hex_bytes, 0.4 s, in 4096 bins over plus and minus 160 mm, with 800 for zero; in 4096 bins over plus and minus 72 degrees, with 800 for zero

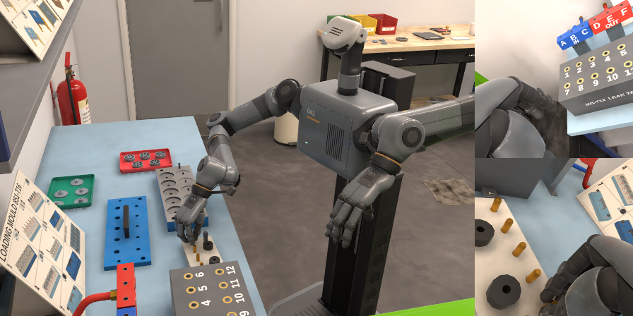R -130 884 1161, -1 100 -1, -64 -1 -77, 2, tips 17 35 124, 24 53 125, 6 54 126, -13 40 67. L 256 598 840, 0 100 0, 79 -1 61, 96, tips 17 13 122, 29 -106 123, 6 -107 125, -18 -107 121. Base. Camera 928, 0 46 89, 100 -1 0

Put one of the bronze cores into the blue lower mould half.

7FC7FA70C800800800FFF80E84A7E88067D27F08007E27E78018017D2800800800800800800000800800800800800800800800800800800800800800800
